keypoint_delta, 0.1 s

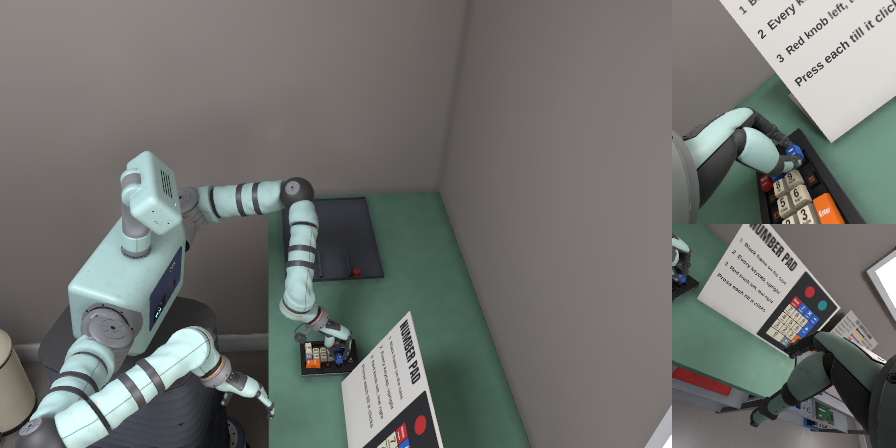R -150 1107 750, 0 100 0, 98 0 -21, 81, tips 13 -10 103, 18 89 104, 3 90 105. L 48 1281 1023, 7 98 -17, -99 6 -10, 6, tips 14 -25 105, 14 -48 106, 6 -38 53. Camera 1331, 2 63 77, 100 -3 0

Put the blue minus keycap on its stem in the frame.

R500500500500500501500500500t500500500 L499509500506499502495499500t505464481i507535477m500500502
